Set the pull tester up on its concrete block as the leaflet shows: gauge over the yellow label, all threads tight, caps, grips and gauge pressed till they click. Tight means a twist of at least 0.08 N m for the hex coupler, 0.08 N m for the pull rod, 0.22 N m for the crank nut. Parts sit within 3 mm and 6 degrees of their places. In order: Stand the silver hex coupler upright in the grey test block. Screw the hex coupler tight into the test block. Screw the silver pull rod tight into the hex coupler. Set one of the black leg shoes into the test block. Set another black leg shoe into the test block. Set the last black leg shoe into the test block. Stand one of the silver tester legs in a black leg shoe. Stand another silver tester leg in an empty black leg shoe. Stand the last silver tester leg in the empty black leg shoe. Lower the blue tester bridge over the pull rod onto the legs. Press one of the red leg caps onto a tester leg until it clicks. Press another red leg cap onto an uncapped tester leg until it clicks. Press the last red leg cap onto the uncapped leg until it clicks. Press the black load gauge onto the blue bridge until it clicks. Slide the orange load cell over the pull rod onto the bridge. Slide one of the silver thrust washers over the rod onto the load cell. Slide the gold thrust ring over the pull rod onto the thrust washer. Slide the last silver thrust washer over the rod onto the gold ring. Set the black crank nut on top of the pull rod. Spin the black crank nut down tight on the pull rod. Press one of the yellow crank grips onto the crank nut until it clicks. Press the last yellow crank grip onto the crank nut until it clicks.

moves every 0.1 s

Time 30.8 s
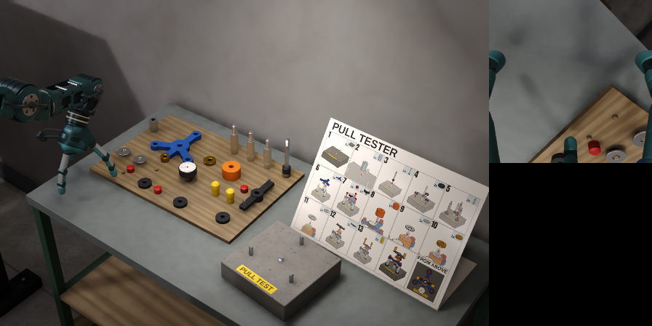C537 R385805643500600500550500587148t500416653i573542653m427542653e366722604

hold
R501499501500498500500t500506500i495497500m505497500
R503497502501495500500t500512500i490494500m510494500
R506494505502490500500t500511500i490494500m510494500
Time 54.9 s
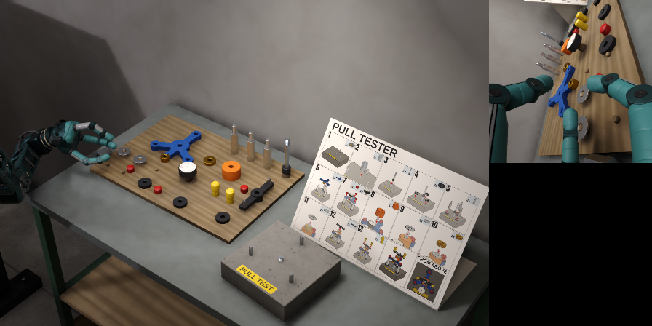C537 R402796659596516478484599503048t500467653i528516653m472516653e346788608

R509499495504512522500
R507499497504512525500
R505500500504510528500
R502499503504506529500
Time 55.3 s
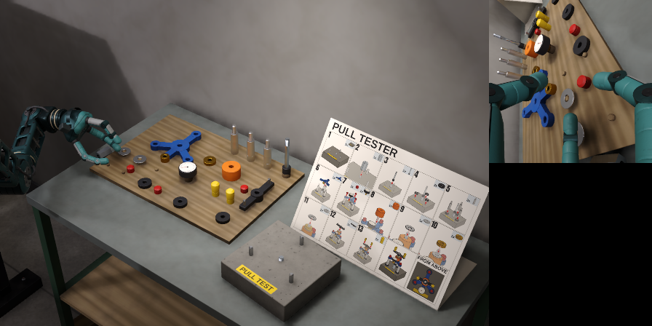C537 R404797658580549465452587514058t500463653i532519653m468519653e348785614

R499498507504503530500
R497497510505499530500
R496495513505495529500
R494493515506491528500
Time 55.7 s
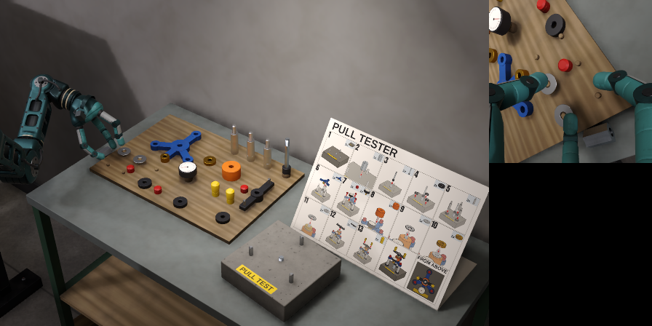C537 R403797661555577468424562518058t500463653i532519653m468519653e352781620

R493491516506488527500
R491489517507484525500
R490488518507481523500
R489488518507479521500
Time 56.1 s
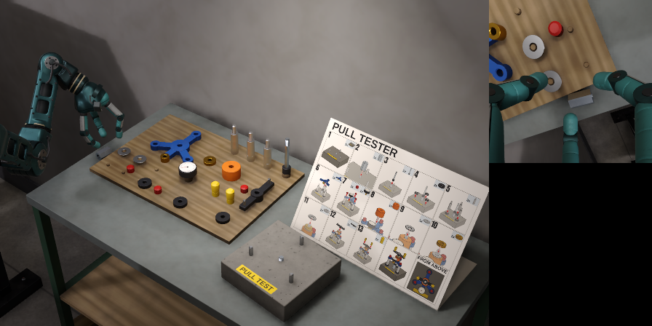C537 R398793669523596486403524501058t500463653i532519653m468519653e357777623

R488489517508479519500
R486496515508480516500
R485506513506483513500
R490516508503490507500
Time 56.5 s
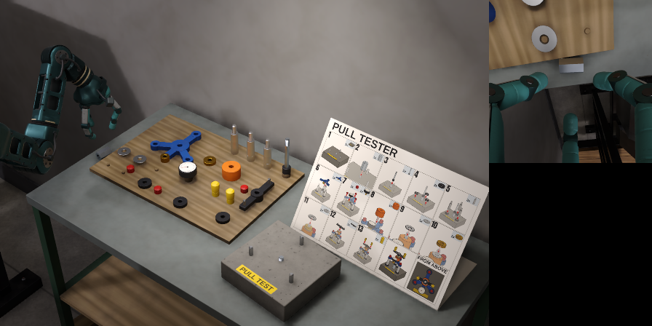C537 R392791676502600499403502474058t500463653i532519653m468519653e361776623

R497523502
R500520500
R500512499
R500505499
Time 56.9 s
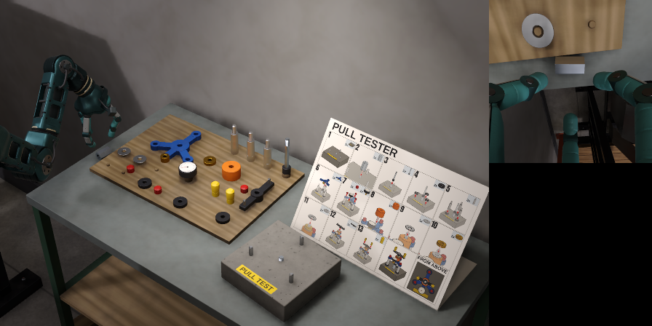C537 R391798677500600499404500471058t500463653i532519653m468519653e360779620

hold
hold
hold
R501507500
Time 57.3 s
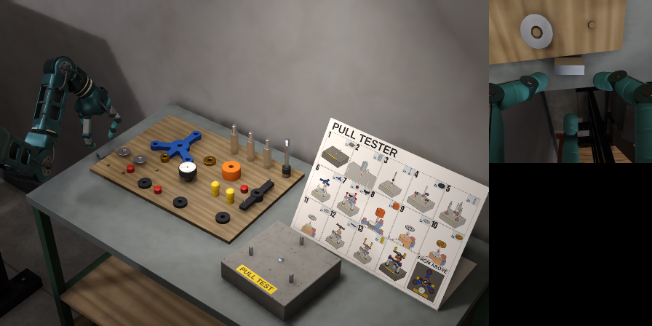C537 R391799677500600500404500472058t500463653i532519653m468519653e360780620

R502514500
R502516500
R501514501501500500500
R500514500
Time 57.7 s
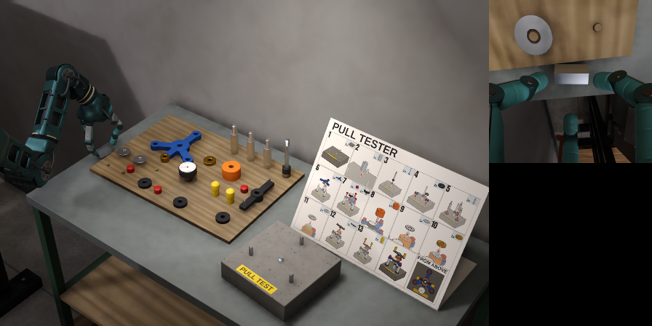C537 R391806677500600500404500472058t500463653i532519653m468519653e360781617

R500514500
R500513500
R500511500
R499507500
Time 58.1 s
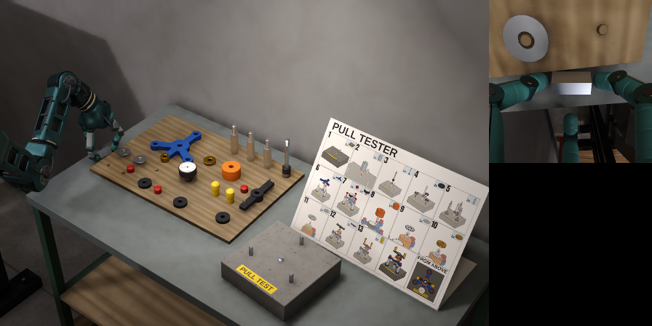C537 R391811677500600500404500472058t500463653i532519653m468519653e359783615

R500503500
hold
Rt500503500i497498500m503498500
Rt500509500i492495500m508496500
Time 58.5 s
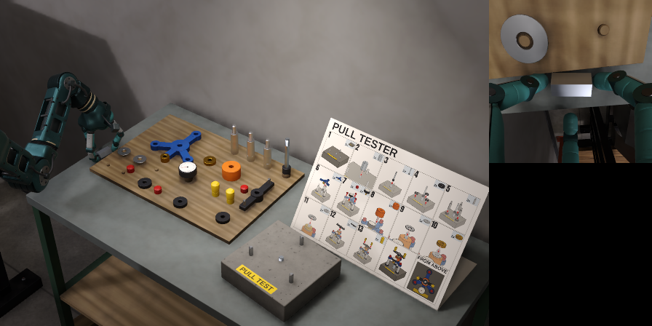C537 R391811677500600500404500472055t500464653i531518653m469518653e359783615

Rt500507500i495497500m505497500
Rt500505499i494496498m506496498
Rt500502500i498499500m502499500
Rt500505500i496497500m504498500
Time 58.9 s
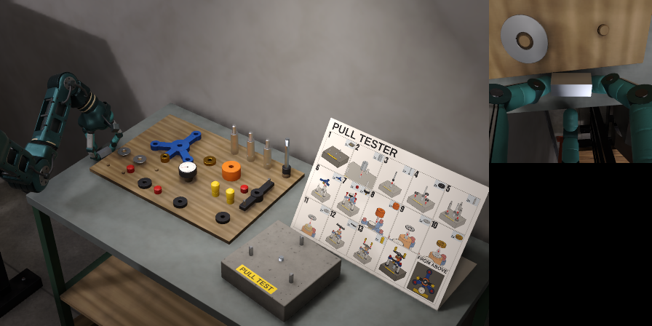C537 R391811677500600500404500472042t500471652i525515652m475515652e359783615

Ri501501501
Rt500501500i498499500m501499500
Rt500505497i492495496m506496497
Rt500510495i485491493m512493494
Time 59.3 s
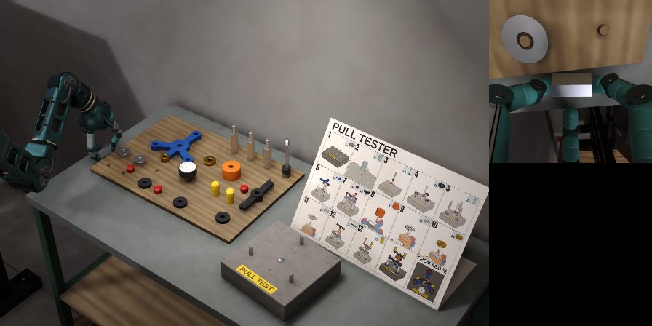C537 R391811677500600500404500472036t500473652i524514652m479512651e359783615

Rt500513495i483490492m514492493
Rt500511496
Rt500507498i487493495m500500501
Rt500503499i491495497m493504504
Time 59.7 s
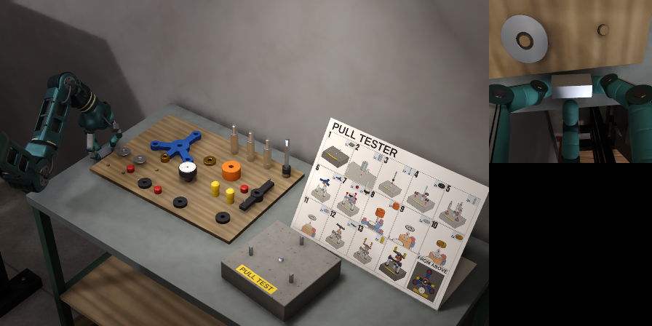C537 R391811677500600500404500472027t500474651i524514652m490506646e359783615

hold
R500499500t500504499i491496497
R500496500
R500492500
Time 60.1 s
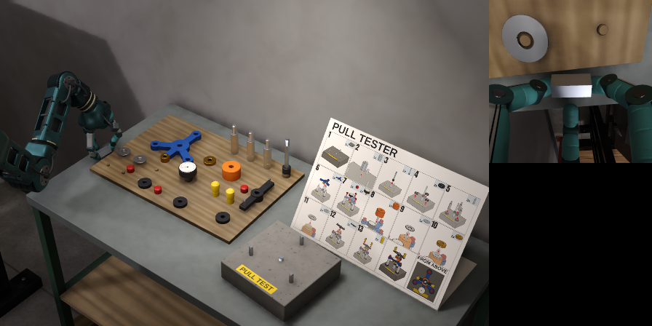C537 R391810677500600500404500472033t500473652i524514652m483510650e359783615

R500488500
R500487500
R500486500
R500485500t500506499i491496497m501499500
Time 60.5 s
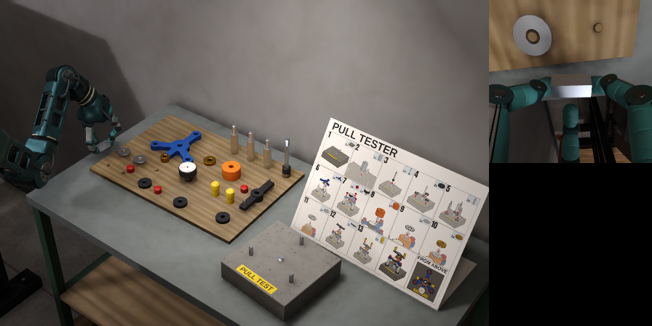C537 R391805677500600501404500472033t500473652i524514652m483510650e360782617

R500490500t500507498i489495496m503498499
Rt500508497i487494495m504498498
Rt500509496i485492493m505497497
Rt500510496i483491492m505497497
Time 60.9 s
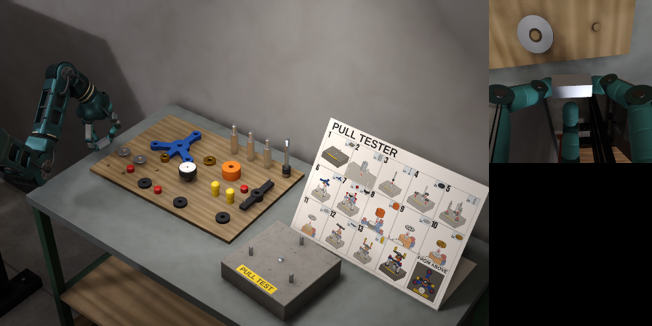C537 R391803677500600500404500472029t500475652i524514653m487507647e360781618

R500498500t500511496i482490492m505497498
R502492504i481491491
R504483509i481491491
R509473514500501500500i482491492
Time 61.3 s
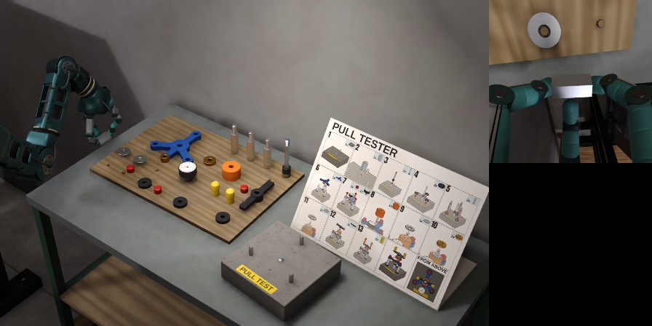C537 R392799679500600500404500472026t500475652i524514653m491505646e361779620

R516467515500502500500t500510496i482491492
R525467510500505500500i483492492m499501500
R533473502500507500500i483492492
R538482492500508500500t500509497i483492493
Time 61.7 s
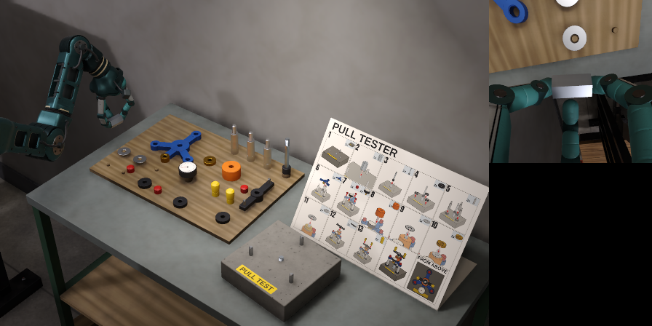C537 R404787683500600500402500479026t500475651i524514653m491505646e368769629

R540490485500509500500i482491492
R540496479500510500500t500510496i481491491m501500500
R539498476500511500500i481491491
R538499474500511499500i481491491
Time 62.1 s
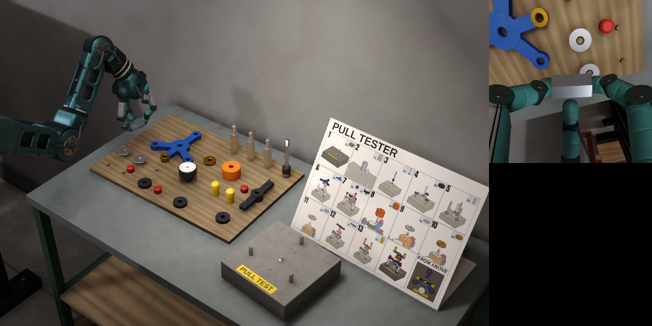C537 R420785674499600500400499494026t500475652i524514653m491505646e377767627

R537499473500510499500i481492491
R535500471500510500500i481492491
R534500469500510500500i482492491
R533500468499510500500t500509497i482492492
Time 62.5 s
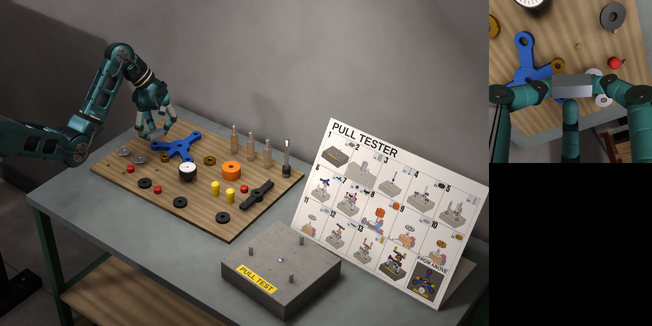C537 R435785661500600501400499509026t500475652i524514653m491505646e386767621

R532500468499510499500i482492492
R531499467500510499500i482492492
R529499465500510500500i482493492m499501501
R528499464500511500500i482493492
